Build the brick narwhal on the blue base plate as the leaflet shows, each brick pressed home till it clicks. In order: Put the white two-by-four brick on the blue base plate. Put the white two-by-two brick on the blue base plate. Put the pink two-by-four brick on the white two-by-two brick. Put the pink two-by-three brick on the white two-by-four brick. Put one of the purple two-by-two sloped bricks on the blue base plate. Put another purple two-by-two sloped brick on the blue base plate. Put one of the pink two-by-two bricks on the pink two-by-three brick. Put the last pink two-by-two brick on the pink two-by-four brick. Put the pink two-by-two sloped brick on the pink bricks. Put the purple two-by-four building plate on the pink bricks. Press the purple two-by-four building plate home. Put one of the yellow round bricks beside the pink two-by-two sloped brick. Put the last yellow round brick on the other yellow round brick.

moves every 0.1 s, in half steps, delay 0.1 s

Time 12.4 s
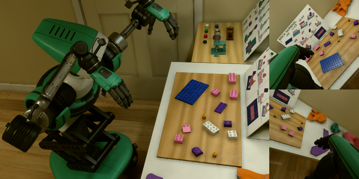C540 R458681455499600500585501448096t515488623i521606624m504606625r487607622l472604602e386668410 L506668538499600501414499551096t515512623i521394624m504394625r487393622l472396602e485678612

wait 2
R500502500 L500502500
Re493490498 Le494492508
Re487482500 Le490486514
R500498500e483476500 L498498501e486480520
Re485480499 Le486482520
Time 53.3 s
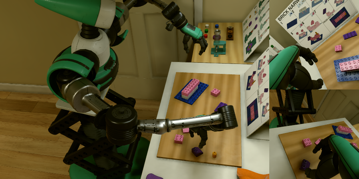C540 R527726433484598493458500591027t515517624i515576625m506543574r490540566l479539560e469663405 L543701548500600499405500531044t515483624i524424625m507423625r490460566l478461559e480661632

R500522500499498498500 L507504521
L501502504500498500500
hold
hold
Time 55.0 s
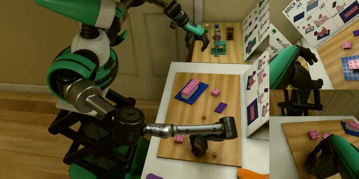C540 R527740433485599492454500589016t515526625i516570626m506543574r490540566l479539560e472668408 L545702554500600500403500524044t515483624i524424625m507423625r490460566l479460559e478661634

R499454511500504500500t501518495i502483495m500500497r500500497l501500497
R504442537500514500500t501519494i502481494m500500497r500500497e495470491
R508444565500528500500t501519494m500500497r500500497l501501497e497470492
R512452589501538502500m500500497r500500497e494478494
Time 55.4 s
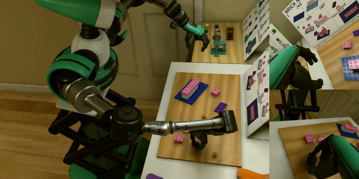C540 R528733435485599493457500590014t515527624i516569625m506543572r490540564l479539557e471665406 L545702554500600500403500524044t515483624i524424625m507423625r490460566l479460559e478661634

R513460605503546501500i503481495m500500497r500500497l500500498e497484497
R515470616503548501500m500500497r500500497l500500498e501484502
R515476617502550499500
R516484619502550499500m500500497r500501497l500501498
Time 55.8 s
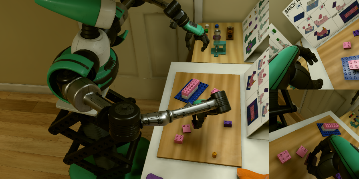C540 R531723457482598498488500599013t515528624i515569625m507543568r490540560l479540554e470660406 L545702554500600500403500524044t515483624i524424625m507423625r490460566l479460559e478661634

R516488619502552499500e513484512
R516490619502552499500e520476521
R514494620502550499500m500501498r499501499l500501499e525470529
R513496618502550499500e528466537
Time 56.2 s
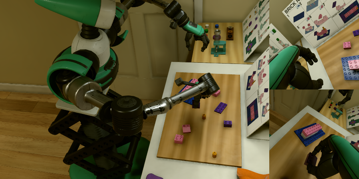C540 R534721482482598504525500597013t515528624i515569625m507543565r490541557l479541552e473657409 L545702554500600500403500524044t515483624i524424625m507423625r490460566l479460559e478661634

R513500612501548497500e532454550
R512502595501540497500m500501499r500502499e529450553
R508508573501532497500e525454553
R505518545501520497500e518474538
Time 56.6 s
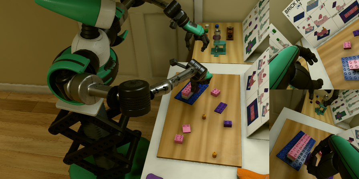C540 R537720505485598510554500584014t515528624i515569625m507545563r490542556l478542551e480648419 L545702554500600500403500524044t515483624i524424625m507423625r490460566l479460559e478661634

R503526522501510497500e512496521
R502520506e507506508
R502508499e501498502 L500498500
hold
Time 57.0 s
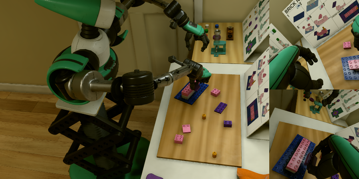C540 R538724512487598512562499578014t515528624i515569625m507545563r490543556l478542551e483645425 L545702554500600500403500524044t515483624i524424625m507423625r490460566l479460559e478661634

hold
R498500501
hold
R497510499
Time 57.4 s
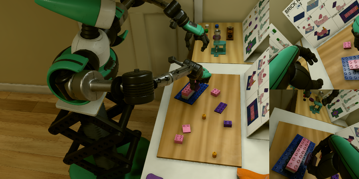C540 R538725511487598512562498578014t515528624i515569625m507545563r490543556l478542551e483645425 L545702554500600500403500524044t515483624i524424625m507423625r490460566l479460559e478661634

R493530498499504498500
R491544499499504496500
R496548501
R499542503
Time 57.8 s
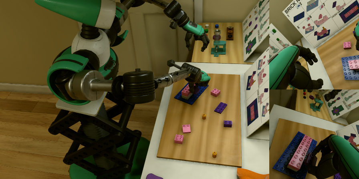C540 R537730511489599512564498577014t515528624i515569625m507545563r490543556l478542551e483645426 L545702554500600500403500524044t515483624i524424625m507423625r490460566l479460559e478661634

R495528504500502500500
R493516505e505492513
R496508501
R498504501
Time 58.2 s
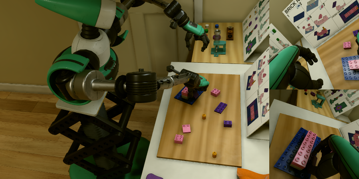C540 R536736512489599512564498577014t515528624i515569625m507545563r490543556l478542551e485647428 L545702554500600500403500524044t515483624i524424625m507423625r490460566l479460559e478661634

hold
hold
R500500500
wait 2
R500510500t503521494i503477493
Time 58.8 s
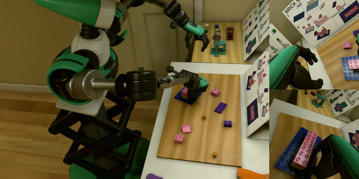C540 R536737512489599512564498577014t515528624i515569625m507545563r490543556l478542551e485647429 L545702554500600500403500524044t515483624i524424625m507423625r490460566l479460559e478661634

R500518500t503522493i503477492
R500522500i503477492
R500524500
hold
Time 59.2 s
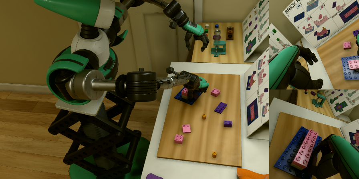C540 R536738512490599512564497577014t515527624i515568625m507545563r490543556l478542551e485648429 L545701554500600500403500524044t515483624i524424625m507423625r490460566l479460559e477661634

R497520499
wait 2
R497510499t501513497i502489497
R497502499t500499500i500499500
R497500499i500501500
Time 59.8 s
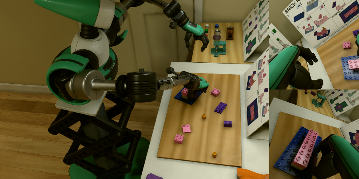C540 R536739512490599512564497577015t515527624i515567625m507545563r490543556l478542551e486648429 L545702554500600500403500524044t515483624i524424625m507423625r490460566l479460559e477661634

R497500499t500498500i500501500
R497492499t500498500i500501500
R499484498t500497500i500501500
R504470492499504498500t500494500i500505500m500499504r500498503l500499501
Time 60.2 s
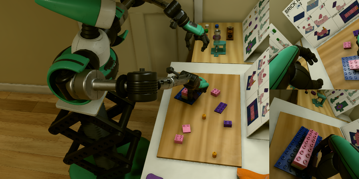C540 R536738512489599512564498577019t515524624i515570625m507545563r490543556l478542551e485647429 L545702554500600500403500524044t515483624i524424625m507423625r490460566l479460559e478661634

R511462482497512497500t500496500i500504500m500499505r500497503
R525470462492526496500t500495500i500504500m500498507r500498506l501498505e485430518
R533486444489538493500m500500506l500500504e486424532
R542492431487548492500m500500505r500500503l500499503e486450515
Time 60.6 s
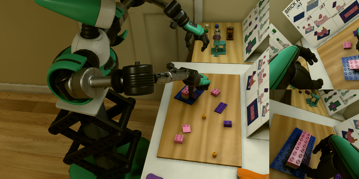C540 R539732508492599510571499570025t515519624i515575625m507544568r490540560l478540553e483639429 L545702554500600500403500524044t515483624i524424625m507423625r490460566l479460559e477660634

R548498418485558493500m500500504r500500502l500500502e488506470
R563492408484566491500r500500502e491546444
R563498402480568492500r500500502l501500502e499564454
R563502402479568495500r500500502e507544485
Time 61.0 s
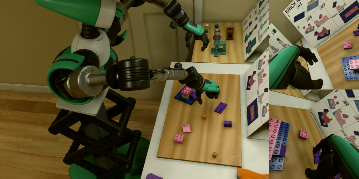C540 R549731491500600501593500538027t515517624i515576625m507543574r490540564l478540557e481637426 L545702554500600500403500524044t515483624i524424625m507423625r490460566l479460559e478661634

R558502410480564498500r500500502e513516514
R550506423481554500500l500500501e521514529
R540508439485544501500e517524519
R527512457490532501500e515532512
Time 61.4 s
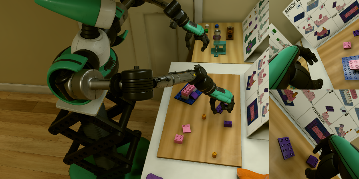C540 R560731474500599489600500498028t515517624i515576625m507543574r490540566l479540558e483643426 L545702554500600500403500524044t515483624i524424625m507423625r490460566l479460559e477661634

R512510479494516502500
hold
R498500501
hold
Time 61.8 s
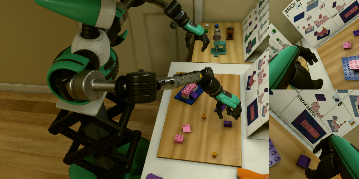C540 R565733466497598483598500480028t515517624i515576625m507543574r490540566l478539559e485647428 L545702554500600500403500524044t515483624i524424625m507423625r490460566l479460559e477661634

R499504498
R497514497
R497524497
R497530499
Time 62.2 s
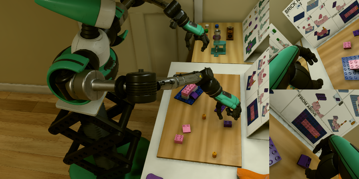C540 R565734466497598483598500480028t515517624i515576625m507543574r490540566l478539559e485648428 L545702554500600500403500524044t515483624i524424625m507423625r490460566l479460559e477661634

R500528500t500504500i500497500
R500518500t500505500i500496500
R500508500
Rt500504500i500496500
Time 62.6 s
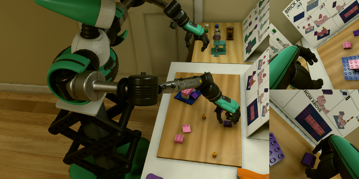C540 R565739465496598483598500480024t515520624i515573625m507543574r490540566l478539559e486651428 L545702554500600500403500524044t515483624i524424625m507423625r490460566l479460559e477661634

Rt500503500
Rt500503500i500497500
Rt500503500i500497500
Rt500504500i500497500
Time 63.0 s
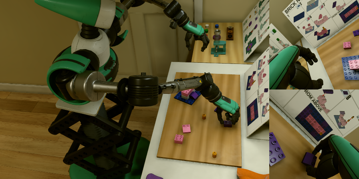C540 R564740465497598483598500480018t515524624i515570625m507543574r490540566l478539559e486651428 L545702554500600500403500524044t515483624i524424625m507423625r490460566l479460559e477661634

R498484501t500499500i500501500
R498460501t501507499i501494499m500500499r500500499
R491440511500494500500t501514496i502486496m500500497r500500497l500500498e489464491
R479430526500486500500t501520495i502481495l501500497e484454491
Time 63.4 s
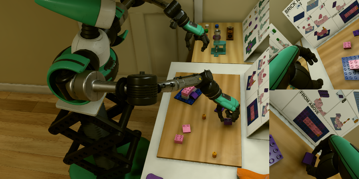C540 R564736466497598483598500480017t515525624i515569625m507543574r490540566l478539559e485649427 L545702554500600500403500524044t515483624i524424625m507423625r490460566l479460559e478661634

R460442554500472500500t501518495m500500497r500500497e482456489
R441460580498456501500t501519495i502481495m500500497r500500497l501501498
R429480594498448501500t502519495m500500497r500500497l501500498
R427488600501446502500m500500497r500500497l500500498
